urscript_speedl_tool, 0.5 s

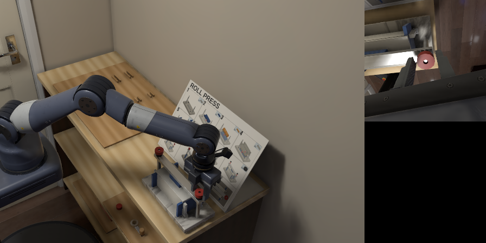R 98 972 837, 0 100 1, 71 1 -71, 40. Base. Camera 1122, 3 63 77, 100 -4 0

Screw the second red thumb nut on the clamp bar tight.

speedl(in_tool([0.000, 0.001, 0.000, 0.00, 0.01, -1.31]), a=5)
rq_move(163)
set_base([0.000, 0.000, 0.000])
